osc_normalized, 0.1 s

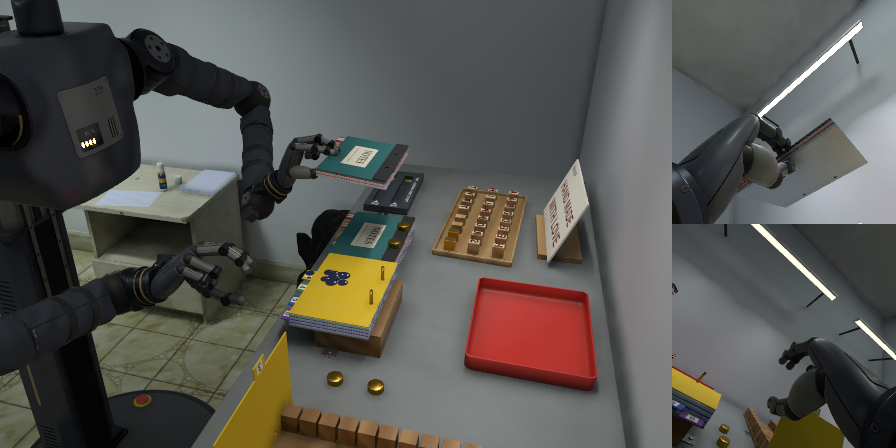R 444 -119 935, 96 4 -29, 29 2 96, 52, tips 15 14 124, 24 81 125, 6 81 125, -10 40 66, -22 39 59. L 463 271 1008, 99 9 14, 14 0 -99, 8, tips 14 -31 124, 24 -54 126, 6 -54 125, -10 -43 56, -22 -42 51. Base. Camera 846 -816 1433, -29 84 -45, 95 32 -2

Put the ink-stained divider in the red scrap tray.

[-0.016, 0.098, -0.060, 0.004, -0.046, -0.011, 0.09, 0.000, 0.000, 0.000, 0.000, 0.000, 0.000, 0.000, 0.000, 0.000, 0.000, 0.000, 0.000, 0.000, 0.000, 0.000, -0.001, 0.003, 0.001, 0.000, 0.000, 0.000, 1.00, 0.000, 0.000, 0.000, 0.000, 0.000, 0.000, 0.000, 0.000, 0.000, 0.000, 0.000, 0.000, 0.000, 0.000, 0.000, 0.000, 0.000, 0.000]
